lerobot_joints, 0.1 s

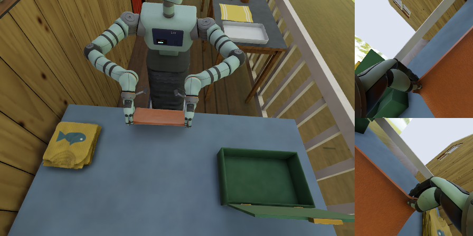R joints 88 51 -65 89 63 -77 87, 695 -137 944, 27 0 -96, 96 0 27, 0, tips 12 36 103, 19 47 104, 4 48 105. L joints 95 53 -76 90 64 -73 93, 693 135 943, 27 0 -96, -96 -1 -27, 0, tips 13 -32 106, 17 -41 105, 2 -41 105. Torso joints 171. Base. Camera 1130 69 1697, -53 2 -85, -4 100 5
{"right_j1.pos": 88.4, "right_j2.pos": 50.8, "right_j3.pos": -65.2, "right_j4.pos": 88.9, "right_j5.pos": 62.8, "right_j6.pos": -77.4, "right_j7.pos": 87.5, "right_grip.pos": 0, "right_thumb_x.pos": 11.9, "right_thumb_y.pos": 35.8, "right_thumb_z.pos": 102.6, "right_index_x.pos": 19.5, "right_index_y.pos": 47.3, "right_index_z.pos": 104.4, "right_middle_x.pos": 4.1, "right_middle_y.pos": 48.2, "right_middle_z.pos": 105.0, "left_j1.pos": 95.2, "left_j2.pos": 52.8, "left_j3.pos": -75.8, "left_j4.pos": 89.6, "left_j5.pos": 64.4, "left_j6.pos": -72.7, "left_j7.pos": 92.5, "left_grip.pos": 0, "left_thumb_x.pos": 12.8, "left_thumb_y.pos": -31.8, "left_thumb_z.pos": 105.5, "left_index_x.pos": 17.1, "left_index_y.pos": -41.4, "left_index_z.pos": 105.2, "left_middle_x.pos": 2.4, "left_middle_y.pos": -41.4, "left_middle_z.pos": 105.3, "t1.pos": 170.6, "forward.pos": 0.0, "left.pos": 0.0, "turn_left.pos": 0.0}

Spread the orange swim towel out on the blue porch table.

{"right_j1.pos": 88.3, "right_j2.pos": 50.8, "right_j3.pos": -65.2, "right_j4.pos": 88.9, "right_j5.pos": 62.7, "right_j6.pos": -77.3, "right_j7.pos": 87.4, "right_grip.pos": 0, "right_thumb_x.pos": 14.9, "right_thumb_y.pos": 51.8, "right_thumb_z.pos": 95.4, "right_index_x.pos": 16.7, "right_index_y.pos": 36.3, "right_index_z.pos": 99.4, "right_middle_x.pos": 4.1, "right_middle_y.pos": 42.0, "right_middle_z.pos": 101.8, "left_j1.pos": 95.0, "left_j2.pos": 52.9, "left_j3.pos": -75.9, "left_j4.pos": 89.6, "left_j5.pos": 64.3, "left_j6.pos": -72.6, "left_j7.pos": 92.4, "left_grip.pos": 0, "left_thumb_x.pos": 15.9, "left_thumb_y.pos": -57.9, "left_thumb_z.pos": 94.0, "left_index_x.pos": 16.0, "left_index_y.pos": -24.7, "left_index_z.pos": 97.7, "left_middle_x.pos": 4.5, "left_middle_y.pos": -34.0, "left_middle_z.pos": 101.6, "t1.pos": 170.7, "forward.pos": 0.0, "left.pos": 0.0, "turn_left.pos": 0.0}
